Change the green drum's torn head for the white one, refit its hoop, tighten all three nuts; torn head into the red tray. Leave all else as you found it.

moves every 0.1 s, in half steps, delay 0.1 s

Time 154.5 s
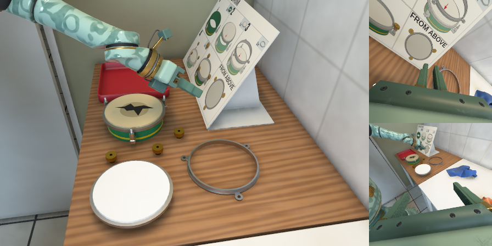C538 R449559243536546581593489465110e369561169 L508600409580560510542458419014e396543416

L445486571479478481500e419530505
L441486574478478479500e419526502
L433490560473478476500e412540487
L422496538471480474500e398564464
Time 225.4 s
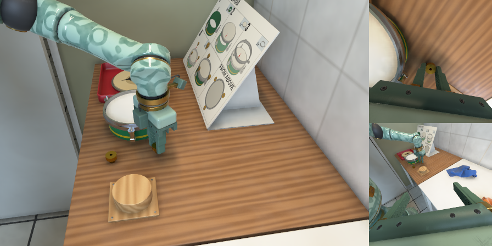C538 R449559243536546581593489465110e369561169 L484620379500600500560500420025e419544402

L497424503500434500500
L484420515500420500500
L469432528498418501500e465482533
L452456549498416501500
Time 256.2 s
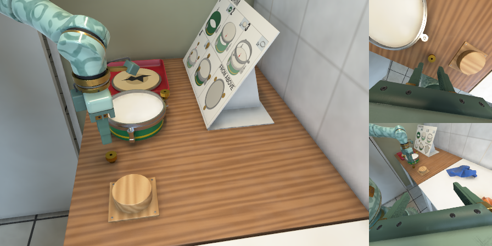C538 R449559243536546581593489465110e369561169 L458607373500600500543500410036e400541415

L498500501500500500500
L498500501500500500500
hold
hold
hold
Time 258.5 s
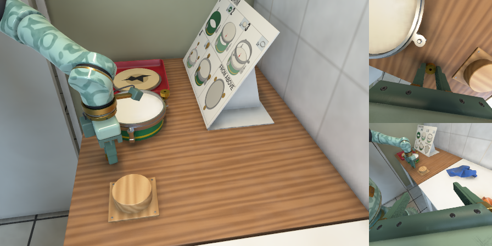C538 R449559243536546581593489465110e369561169 L458623373500600500544500410025e400548412

L498452501500458500500
L500442503500424500500
L498438504500408500500
L496440508500406500500
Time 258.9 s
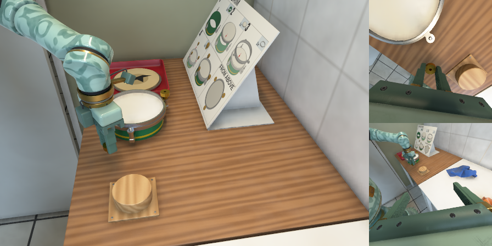C538 R449559243536546581593489465110e369561169 L458612373500600500575500434025e399544414

L488444523499406498500
L482452538497406500500
L476466553498406501500
L478476559500404500500
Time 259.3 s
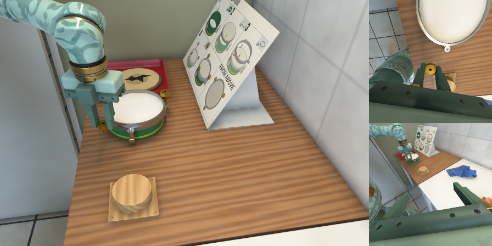C538 R449559243536546581593489465110e369561169 L455600379500600500600500500025e392540419

L502484547500406500500
L531492532500408500500
L553502511500406500500e538524480
L562506493500408500500e554520474
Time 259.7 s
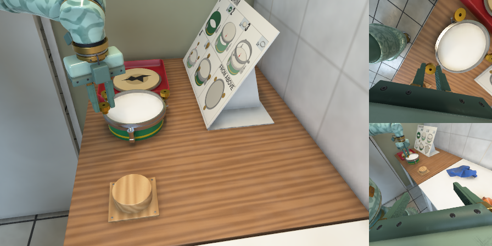C538 R449559243536546581593489465110e369561169 L458598388500600500575500566025e393541417

L555504486500426497500e547522472
L540504488500446497500
L521502494500468500500
L506500498500490500500
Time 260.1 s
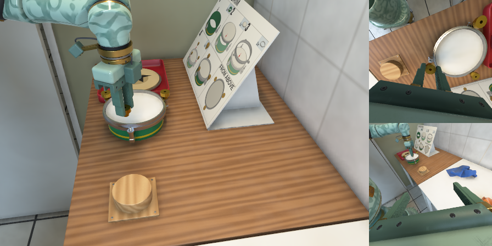C538 R449559243536546581593489465110e369561169 L468599386500600500533500594025e401545412

hold
hold
hold
L500510500
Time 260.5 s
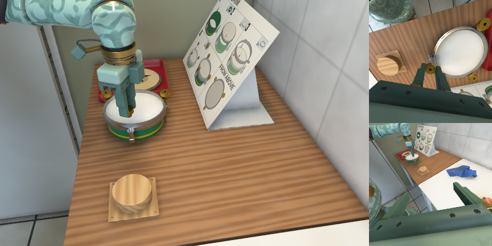C538 R449559243536546581593489465110e369561169 L468599386500600500531500595025e401545412

L501522502
L501528502
L500528500
L500522500
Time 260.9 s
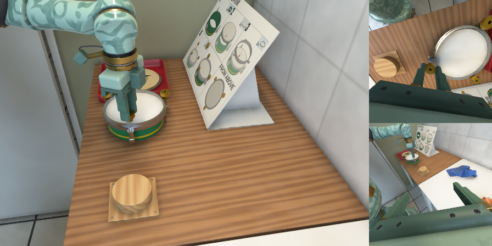C538 R449559243536546581593489465110e369561169 L469604386500600500531500595025e401548411

L500514500
L500506500
hold
hold
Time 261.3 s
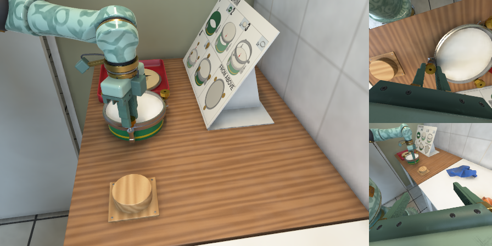C538 R449559243536546581593489465110e369561169 L469607386500600500531500595025e401549410

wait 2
L498500501
L498504501
L497506500
L499506498
L500506500
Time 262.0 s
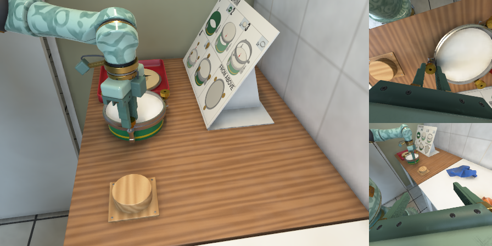C538 R449559243536546581593489465110e369561169 L468608386500600500531500595025e401550410

L500506500
L500508500
L501510502
L501506502
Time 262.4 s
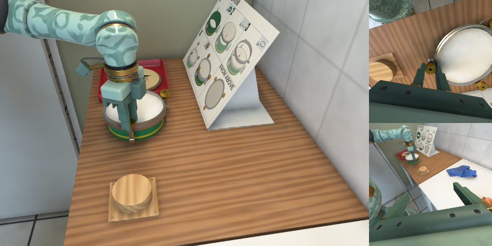C538 R449559243536546581593489465110e369561169 L468609386500600500531500595025e401550410

L500500500
hold
hold
hold
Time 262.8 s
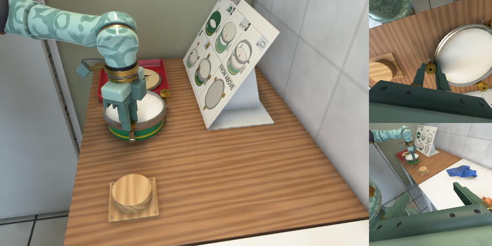C538 R449559243536546581593489465110e369561169 L468609386500600500531500595025e401550410

hold
hold
L501498502502544499500e503482510
L501500502502590499500
L501500502503606500500
